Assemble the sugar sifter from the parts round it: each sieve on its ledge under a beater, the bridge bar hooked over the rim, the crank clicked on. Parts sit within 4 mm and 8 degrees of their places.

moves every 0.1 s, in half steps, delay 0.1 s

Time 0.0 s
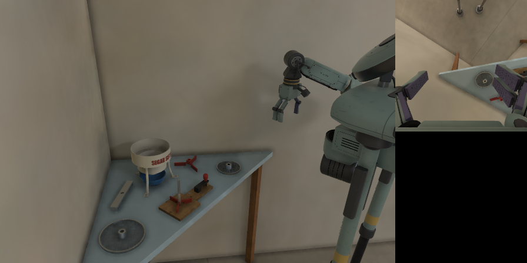C525 R600626551500600500422500437120e680606545

hold
B503502501
B510509504
B519518507
B528527511
B536533513
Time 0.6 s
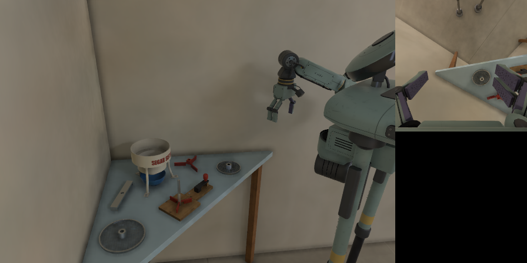C525 R591626551500600500423500436120e673606545

B540537515
B541538515
B540538515
B537534514
B530528511
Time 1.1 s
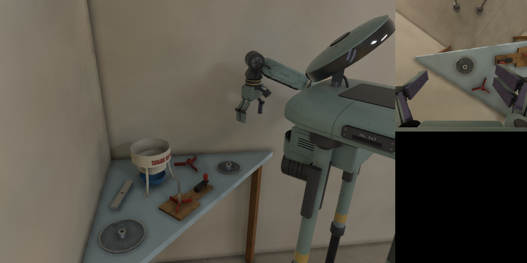C525 R557626551500600500426500432120e641606549

B521520508
B511511504
hold
hold
hold
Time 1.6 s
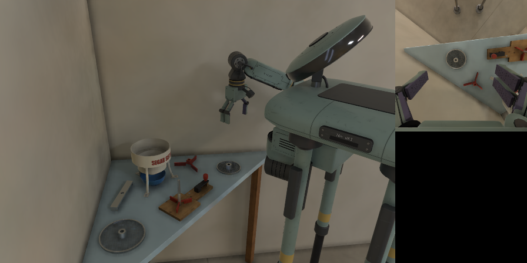C525 R544626550500600500428500431120e624606551

hold
hold
hold
hold
R499512503500500500460e509492490
R498528510500500500460e516488482
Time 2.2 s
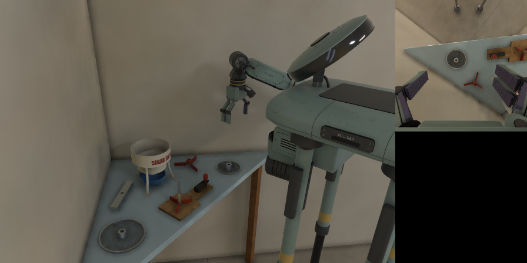C525 R544626550500600500428500431120e625606550

R496554517500500500460e516504491
R492576523500500500460e517512495
R490590528500500500460e518510492
R494594531500500500460e515522500
R494596531501500502460e509540511
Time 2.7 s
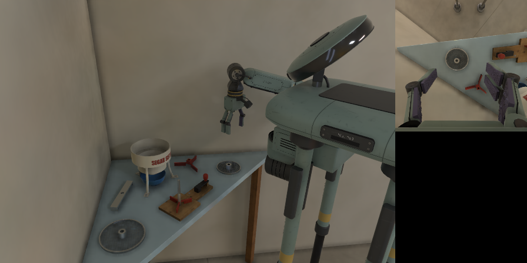C525 R543641555501600500428500431089e628607548

R491594530501500502464e503544516
R490598528
R492594527
R494586522
R495574515
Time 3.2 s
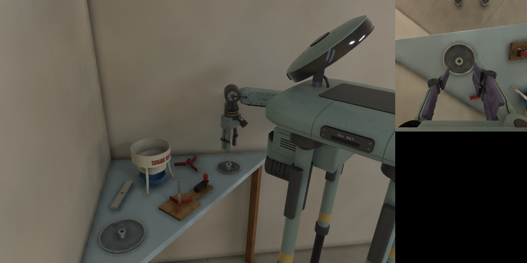C525 R541666562500600499428500431044e629618552

R497556508
R499540503
R500520500
hold
hold
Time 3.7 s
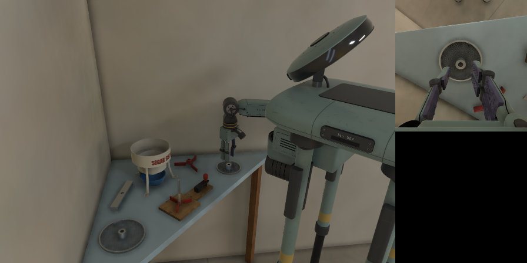C525 R540679565500600500428500431044e629624554

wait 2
R502512499
R502526499
R502540499
R500546500
R501542502
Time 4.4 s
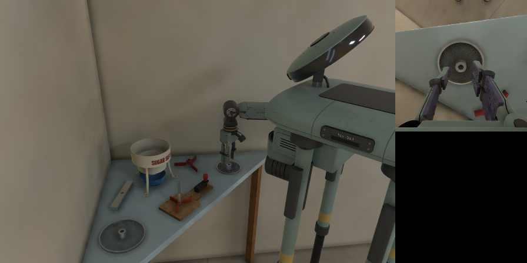C525 R540684564500600500428500431044e630627554

R500532500
R500520500
R500514500
hold
hold
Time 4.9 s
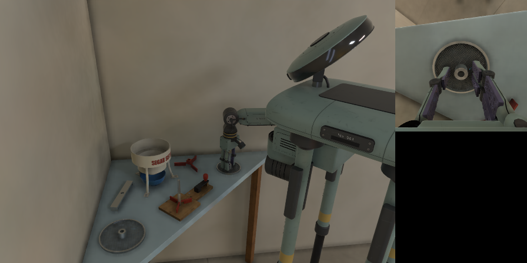C525 R540692565500600500428500431044e630631554

hold
R500500500500500500460
R500500500500500500460
R500500500500500500460
R500500500500500500464
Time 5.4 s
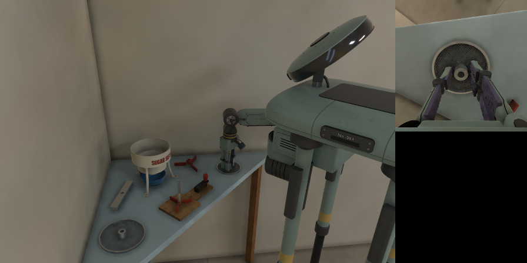C525 R540692565500600500428500431032e630631554

hold
hold
hold
hold
hold
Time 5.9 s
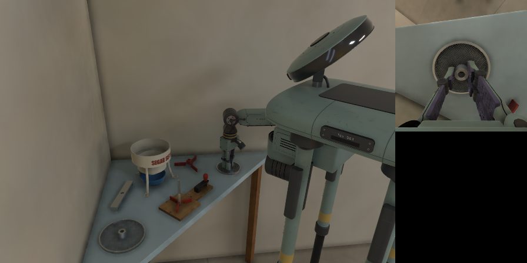C525 R540692565500600500428500431024e630631554

hold
R500490500
R500478500
R500460500
R502450499
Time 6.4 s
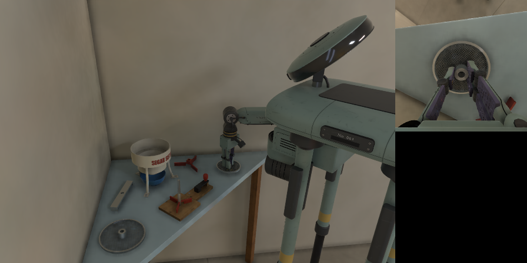C525 R540689565500600500428500431023e630630554

R500454500
R500470500
R500484500
hold
hold
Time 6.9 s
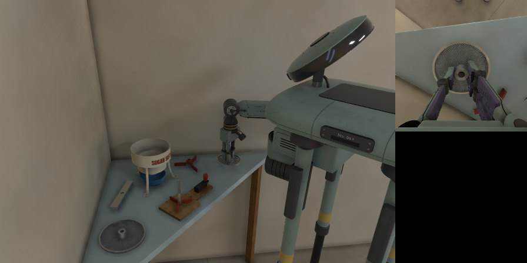C525 R540680564500600500428500431023e630625553

hold
R496486500
R487468495
R461448486
R436440473
R421436466
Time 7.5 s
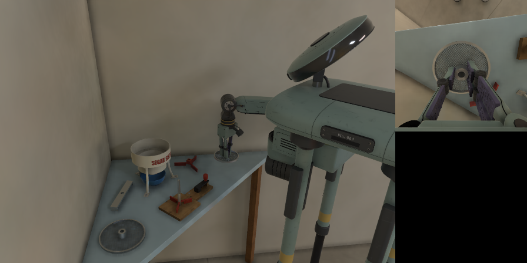C525 R535673562500600500428500431023e627622555

R413436463
R413438463e412450522
R410440462e409448515
R408440463
R411442464
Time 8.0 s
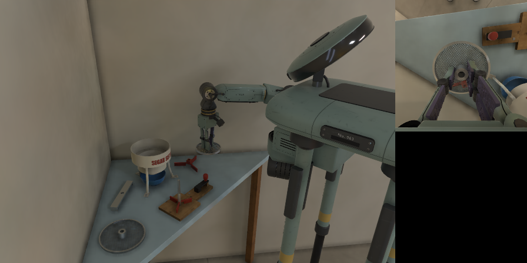C525 R513657553501600500428500431023e604609561

R406442464
R408448463
R405454464e394494501
R400460464e391502498
R394476469
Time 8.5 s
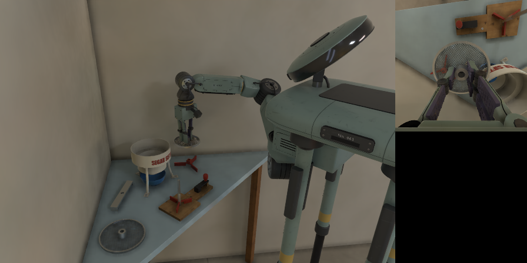C525 R489643543500600499428500431023e578601561

R392490476
R391498488
R396500501
R410502508
R430506508
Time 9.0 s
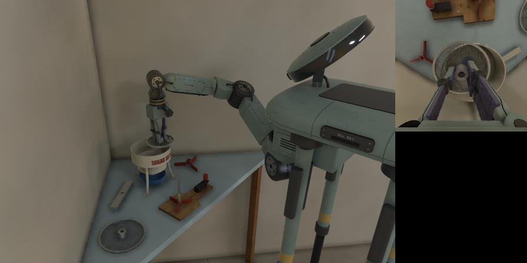C525 R461641538501600499428500431023e549601555

R453512507
R470516506
R489512505
R497504503
hold
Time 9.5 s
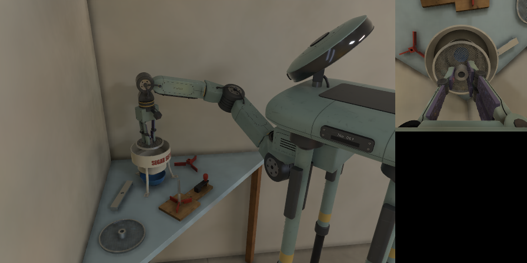C525 R452643539500600500428500431023e539604551

hold
R502514499
R503530497
R501548497
R501556497
